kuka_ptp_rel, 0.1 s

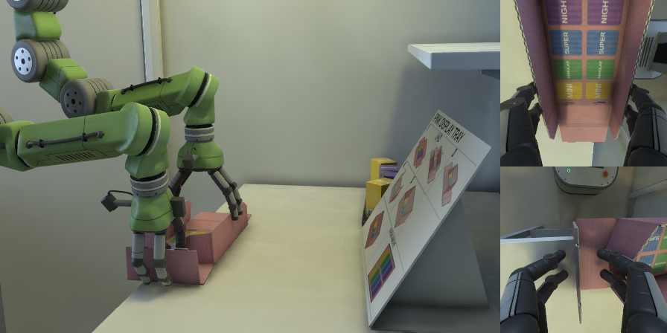R joints 3 -6 45 60 151 122 46, 501 -164 29, 0 22 -98, -2 98 22, 46, tips 18 -34 146, 18 28 147, -18 34 147, -18 -34 147. L joints -18 -3 50 55 45 -128 62, 503 62 63, 0 1 -100, -100 1 0, 126, tips 18 72 146, 18 -73 146, -18 -72 146, -18 72 146. Torso joints 757. Base. Camera 868 -1043 405, -23 95 -21, 97 23 -2

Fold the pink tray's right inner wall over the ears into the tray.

R: GRIP(79.0)
R: SET_index({index_x 0.0, index_y 1.5, index_z -1.0})
L: GRIP(116.3)
L: SET_thumb({thumb_x 0.0, thumb_y 2.2, thumb_z 0.0})
L: SET_index({index_x 0.0, index_y -1.0, index_z 0.0})
L: SET_middle({middle_x 0.0, middle_y -2.0, middle_z 0.0})
L: SET_ring({ring_x 0.0, ring_y 1.2, ring_z 0.1})
